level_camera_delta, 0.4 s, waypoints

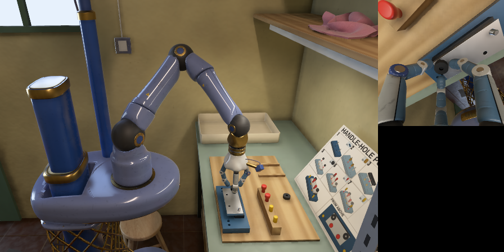R 166 666 823, 1 100 0, -91 1 -41, 35, tips 0 -25 146, 22 13 147, -22 13 147. Base. Camera 744, 0 45 89, 100 1 0

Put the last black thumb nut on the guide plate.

R520460500494450474502t500499500i501499500m499500500 B500500500
